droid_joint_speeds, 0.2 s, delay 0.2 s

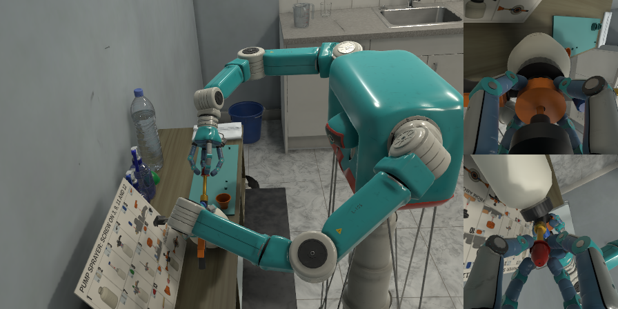R joints 79 39 -70 89 102 -46 -44, 512 21 282, 12 71 -70, -26 70 67, 28, tips 0 -20 123, 20 0 123, 0 20 123, -21 0 123. L joints 52 36 -35 72 -82 80 -21, 532 138 197, -7 -71 -70, 64 -57 51, 44, tips 0 28 122, 29 0 122, 0 -29 122, -29 0 122. Torso joints 572. Base. Camera 431 1061 981, 0 -85 -53, -100 5 -8

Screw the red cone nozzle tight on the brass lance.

[-0.01, 0.00, 0.05, 0.01, -0.03, -0.03, -1.92, 0.78, 0.000, 0.000, 0.000, 0.000, 0.000, 0.000, 0.000, 0.000, 0.000, 0.000, 0.000, 0.000, 0.02, 0.01, 0.01, 0.01, 0.01, 0.02, 0.02, 0.77, 0.000, 0.000, 0.000, 0.005, 0.000, 0.005, 0.000, 0.000, 0.000, 0.000, 0.000, 0.000, -0.015, 0.000, 0.000, 0.00]
